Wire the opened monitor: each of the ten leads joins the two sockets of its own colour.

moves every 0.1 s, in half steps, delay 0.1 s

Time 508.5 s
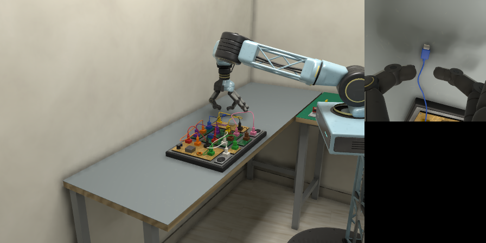C521 R559675747500600499593499464028t500473658i530623658m500524660r470625657e552570638

R506522511503514501500
R501508504
hold
hold
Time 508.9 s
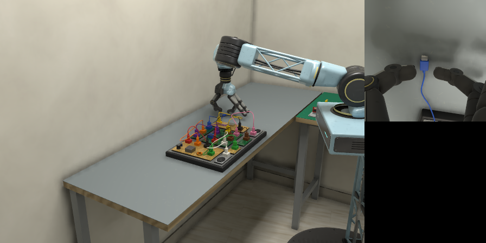C521 R560678749500600500591500458028t500473658i530623658m500524660r470625657e552572639

hold
R499508498
R497518499
R497524499
R499524498
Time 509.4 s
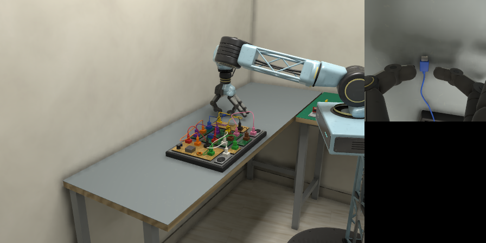C521 R559680749500600500591500458028t500473658i530623658m500524660r470625657e552573639

R499518498
R500512500
R500504500
hold
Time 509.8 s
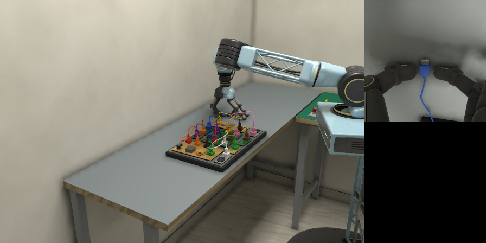C521 R559684748500600500591500458028t500473658i530623658m500525660r470625657e552575640

R500504500499500498500t500501500
hold
hold
Rt500502500m500499500
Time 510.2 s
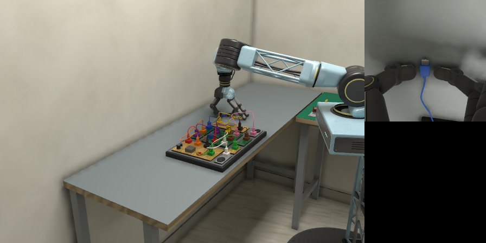C521 R559684748500600500591500459028t500473658i530623658m500525660r470625657e552575640

R500502500t500505500m500495500
hold
hold
R502500499t500503500m500496500
Rt500503500m500496500
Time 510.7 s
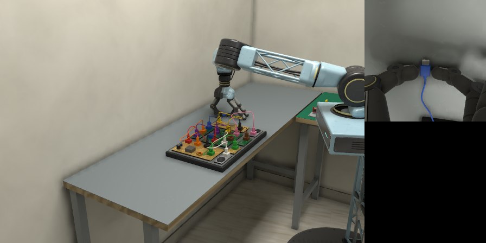C521 R559684748500600500591500459020t500477658i530623658m500521660r470625657e552575640

R502502499t500503500m500496500
Rt500504500m500496500
Rt500504500m500496500
Rt500500499i500501499m500499500
R502500499t500501499i500499501m500496498r500496504
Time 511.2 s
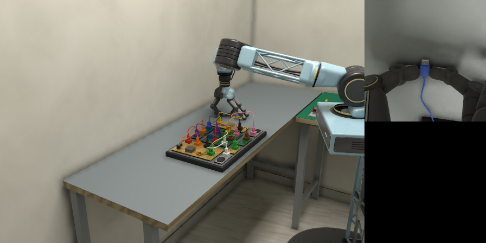C521 R559683748500600500591500459013t500479658i530623658m500516660r470625657e552575640

Rt500502498i500494505m500495497r500493506
Ri500491508r500493506
R500500500t500504499i500491507m500495498r500492506
Ri500492506r500492506
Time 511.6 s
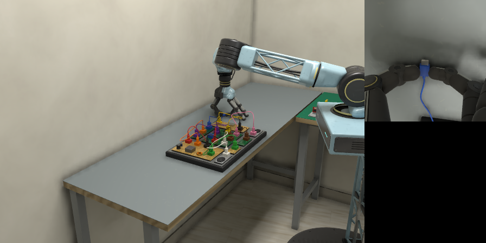C521 R559683748501600500591499458013t500479657i530618663m500515659r470619662e552575640

Ri500491507r500492506
Rm500495498r500492506
Ri500504497r500504497
Rr500504497
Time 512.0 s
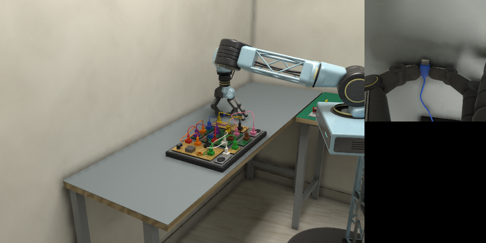C521 R560683748502600499591498458012t500480658i530615665m500515659r470616665e552575640

Rr500504497
Ri500504497r500504497
Rt500503498i500504497
hold
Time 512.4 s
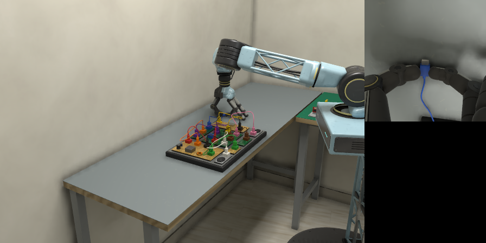C521 R559683748501600500591499459012t500480658i530619662m500515659r470621661e552575640

hold
hold
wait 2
R500494500r500507493
R499486496500498500500
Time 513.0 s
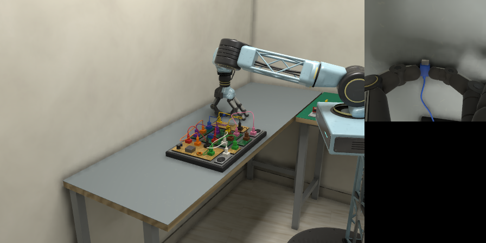C521 R559684748501600500591499458012t500480658i530622659m500515659r470621661e552575640

R494472487500492500500r500507493
R486458473501484502500r500504496
R472450450501470502500r500503498e490460446
R460450427500456500500r500502498
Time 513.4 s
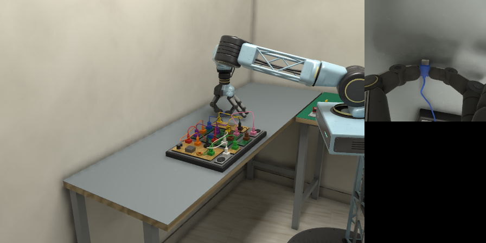C521 R558678746500600500593500464012t500480658i530622659m500515659r470623658e552570636

R450464409502446499500
R450478405500442500500e491456412
R459496419499452498500e493474430
R469508441499466498500e494488451
